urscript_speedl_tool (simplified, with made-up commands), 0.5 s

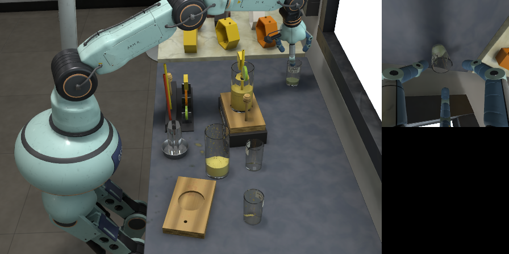R 329 868 1462, 16 95 26, 17 -28 94, 73, tips 0 -45 146, 39 22 146, -38 22 146. Base. Camera 997, -2 63 78, 100 4 0

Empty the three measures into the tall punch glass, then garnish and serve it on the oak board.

speedl(in_tool([-0.007, -0.006, 0.045, 0.00, 0.00, 0.00]), a=5)
rq_move(123)
set_thumb([0.000, 0.000, 0.000])
set_index([0.000, 0.000, 0.000])
set_middle([0.000, 0.000, 0.000])
set_base([0.000, 0.000, 0.000])
